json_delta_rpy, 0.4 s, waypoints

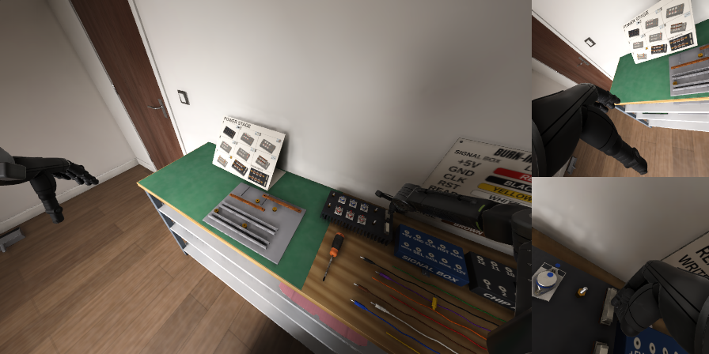R 528 -582 74, 0 0 -100, 60 -80 0, 0, tips 18 37 67, 14 40 105, 5 37 63, -9 33 56, -19 32 50. L 425 331 404, 0 0 -100, -100 0 0, 81, tips 13 10 103, 18 -89 104, 3 -90 105, -11 -90 102, -24 -88 86. Base. Camera 137 -11 664, 75 -10 -65, -13 -99 0

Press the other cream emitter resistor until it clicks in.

{"right": {"position": {"x": -0.2, "y": 0.6, "z": -13.3}, "rotation": {"roll": -0.1, "pitch": 0.0, "yaw": 0.1}, "thumb": {"thumb_x": 0.0, "thumb_y": 0.1, "thumb_z": -0.3}, "index": {"index_x": -0.3, "index_y": 0.2, "index_z": 0.1}, "middle": {"middle_x": -0.3, "middle_y": 0.2, "middle_z": -0.2}, "ring": {"ring_x": 0.3, "ring_y": 0.1, "ring_z": 0.5}, "little": {"little_x": 0.4, "little_y": -0.1, "little_z": -0.2}}, "left": {"position": {"x": -0.5, "y": 1.4, "z": -0.3}}}
